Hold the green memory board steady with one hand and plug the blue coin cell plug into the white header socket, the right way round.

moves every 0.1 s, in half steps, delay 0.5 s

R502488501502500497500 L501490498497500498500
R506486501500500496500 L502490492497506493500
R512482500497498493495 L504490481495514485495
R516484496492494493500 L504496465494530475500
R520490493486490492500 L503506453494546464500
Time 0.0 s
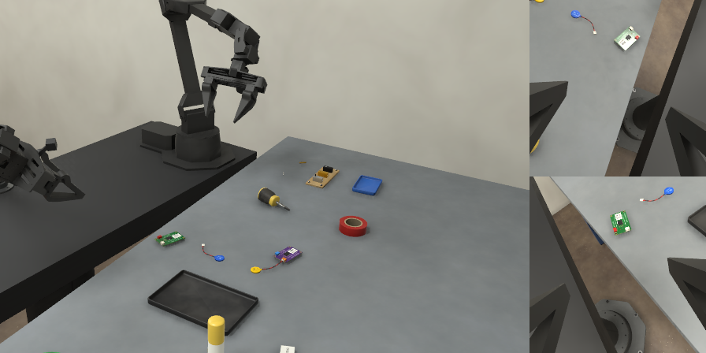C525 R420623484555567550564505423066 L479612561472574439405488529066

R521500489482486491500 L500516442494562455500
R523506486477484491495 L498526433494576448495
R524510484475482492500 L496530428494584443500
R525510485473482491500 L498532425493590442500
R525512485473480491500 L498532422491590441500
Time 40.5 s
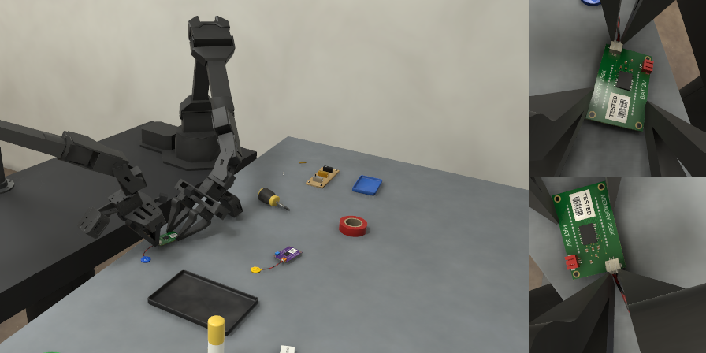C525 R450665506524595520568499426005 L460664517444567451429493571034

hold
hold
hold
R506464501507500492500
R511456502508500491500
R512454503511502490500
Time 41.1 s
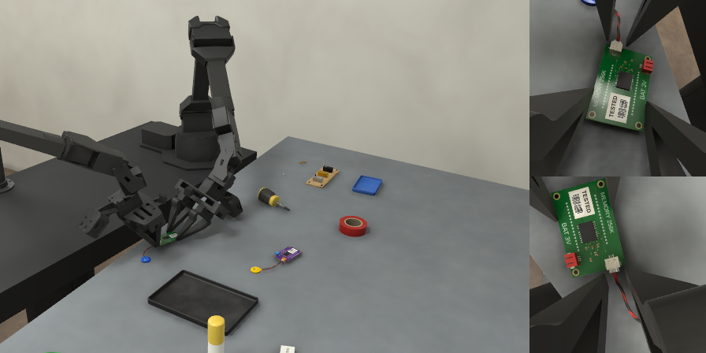C525 R450665506524595520568499426013 L460664517444567451429493571034

hold
R512452503509502489500
R510452503
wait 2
R510452503506500490497
hold
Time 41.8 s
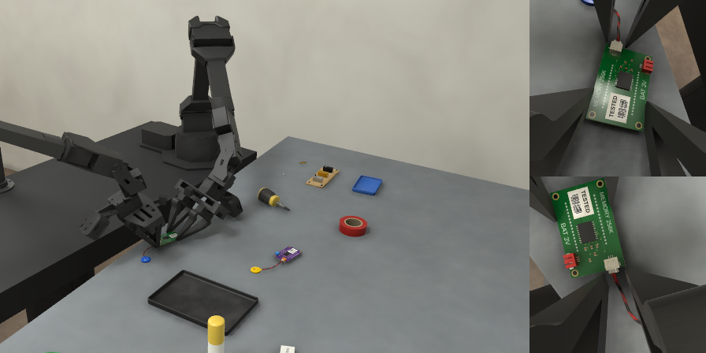C525 R450665506524595522567500426013 L460664517445567451429493571034

R510452503506500490497
hold
R510452503505500491497
hold
hold
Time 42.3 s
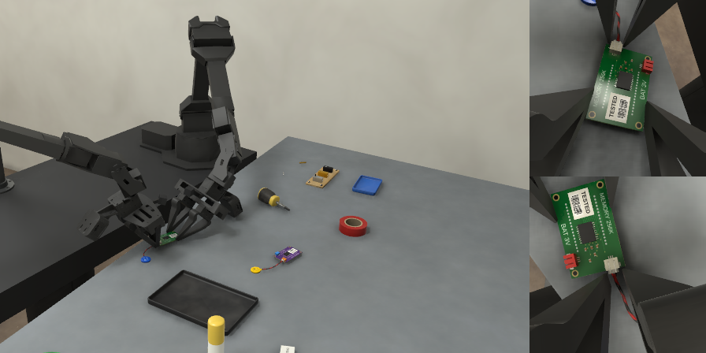C525 R450665506524594523567500426010 L460664517445567451429493571034

R511452502505500491506
hold
L504486498
hold
hold
hold
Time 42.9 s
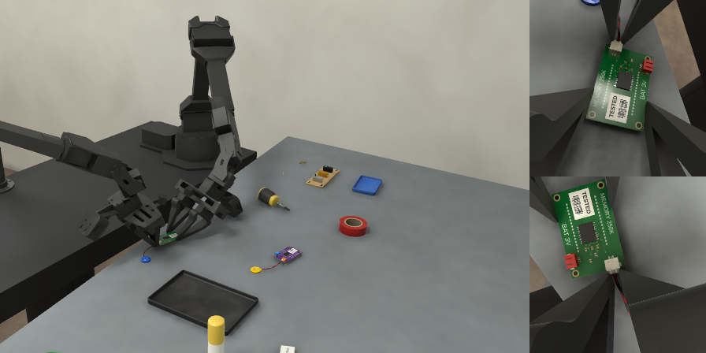C525 R450665506524594523567500426005 L460664517445567451429493571034

R510460506505500491490 L498484496496502500500
R508466510 L492480493
R510468515 L486478492495502501500
R510466518 L483476490
R512466523505498491500 L479474488493504500500
R511466528506498490500 L476474486492504502500
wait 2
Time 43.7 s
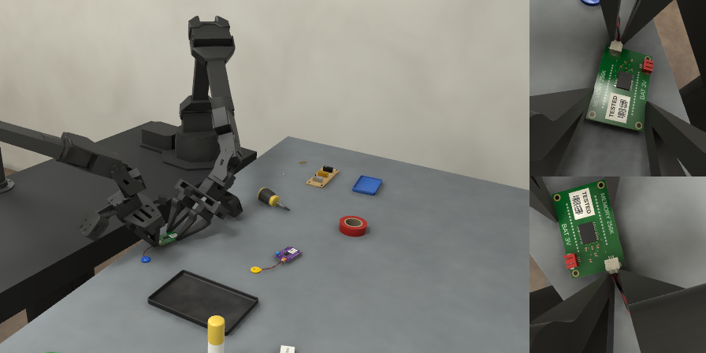C525 R450665506524594523567500426005 L460664517444567451430493571034

R513464529 L471472485
R514462532509498489500 L470470484
R516460533 L467470485
R516458535 L464468483492504505500
R516458535510498487500
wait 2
R513462529507498488500 L473472486492504502500
R510464522506498490500 L481476489493502500500
R509466520 L483476490
R509466520505498491500 L485476491
R507468511 L491476492
R506470506502500492513 L497478493494500499500
R505470503 L498478492
hold
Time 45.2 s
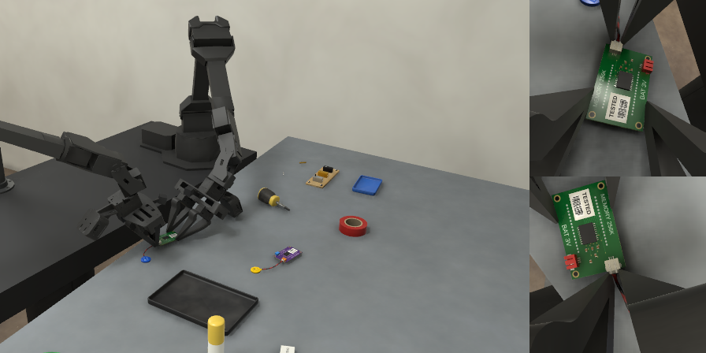C525 R450665506524594522567500426005 L460664517445567451430494571034

R503470502503500495500
L499478495496500500516
hold
hold
hold
R502466504
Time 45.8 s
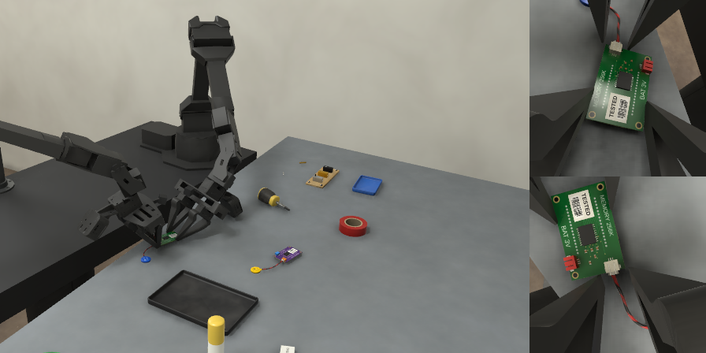C525 R450665506525594522567499426018 L460664517445567451430494571034

R502450501505500491500
R497430498507500488506 L499476495
R488404493510500483500 L500462500
R481378489513500478518 L503446507493502500500
R469364482515500474500 L509422517
R459360475516500473522 L515402525491502499504
R454364472516500473500 L520388537
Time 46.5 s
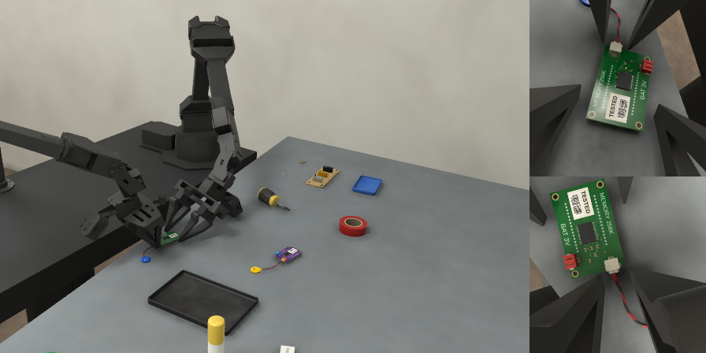C525 R449665506524595522567499426018 L460664517445567451430494571050

R455374473515500474500 L520384549491500499506
R463394476513500478500 L518388555492500498500
R472416481511500481500 L514396555
R482436487 L509414547
L506430536
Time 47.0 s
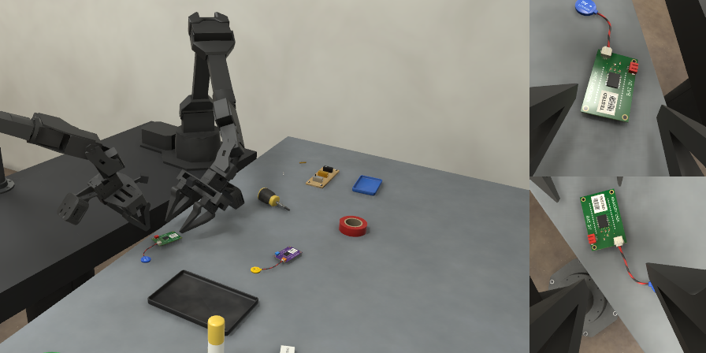C525 R442648502534590527567497426040 L461656520443567452431492572054

L505448524
hold
hold
hold
hold
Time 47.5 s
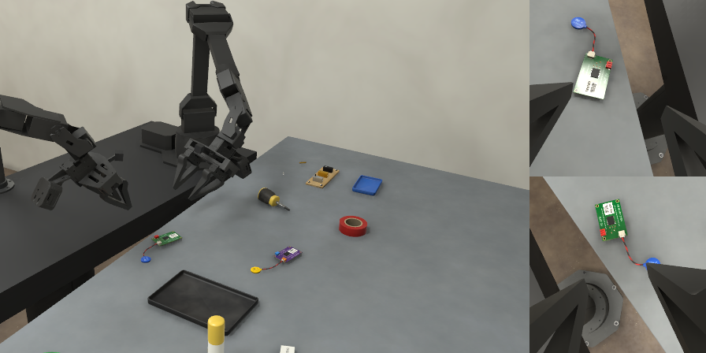C525 R437638499540586531567495426040 L463642530443566451431493572060

hold
hold
hold
hold
hold
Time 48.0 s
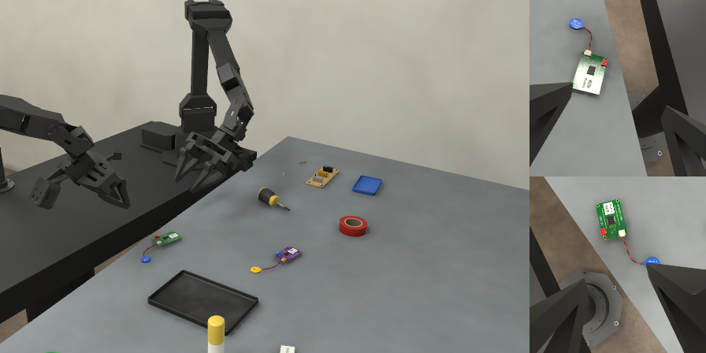C525 R436638499540586531567495426040 L464641531443566451431493572060

hold
hold
hold
hold
hold
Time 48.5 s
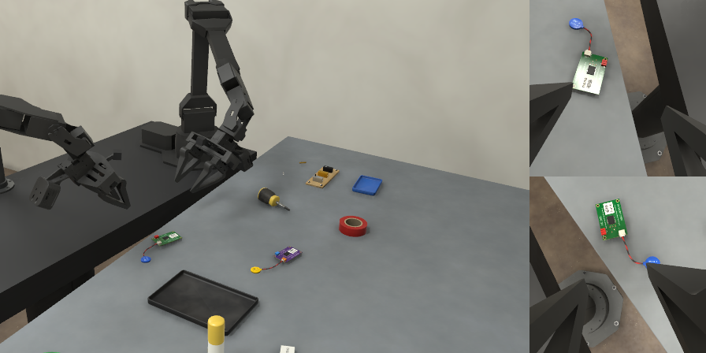C525 R436638499540586531567495426040 L464641531443566451431493572060

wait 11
R503466499
done
